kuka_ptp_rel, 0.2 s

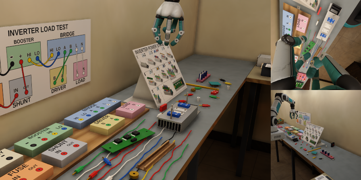R joints -44 40 65 1 72 -104, 541 473 344, 3 5 -100, -85 53 0, 53, tips 0 -55 147, -20 6 94, 14 20 147, -14 20 146, -24 -7 147. Torso joints 745. Base. Camera 99 1610 523, 43 -85 -30, -89 -46 5

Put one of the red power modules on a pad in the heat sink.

PTP_REL {A1 1.91, A2 1.58, A3 -1.62, A4 -0.18, A5 -0.95, A6 5.95}
GRIP(53.4)
